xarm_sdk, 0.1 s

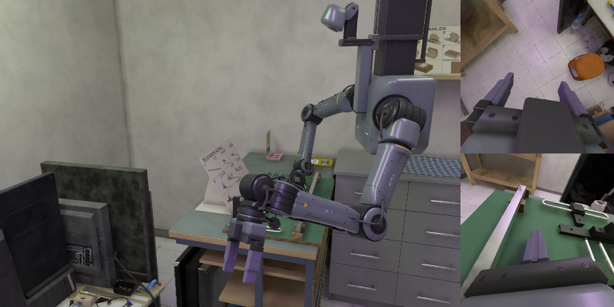R 343 -133 41, 22 88 -43, 93 -7 35, 0. L 524 622 243, 21 42 -88, 53 -81 -26, 94. Base. Camera 473 1399 769, 8 -96 -28, -100 -8 -2
right.set_servo_cartesian([342.6, -133.0, 40.8, 140.3, -56.4, 120.5])
right.set_gripper_position(0)
left.set_servo_cartesian([524.5, 622.1, 242.8, -163.3, -22.9, 26.5])
left.set_gripper_position(850)
base.move(0.0, 0.0, 0.0)

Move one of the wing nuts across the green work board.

right.set_servo_cartesian([343.9, -133.6, 55.6, 141.4, -54.7, 118.4])
right.set_gripper_position(4)
left.set_servo_cartesian([524.2, 621.8, 242.6, -163.3, -22.9, 26.5])
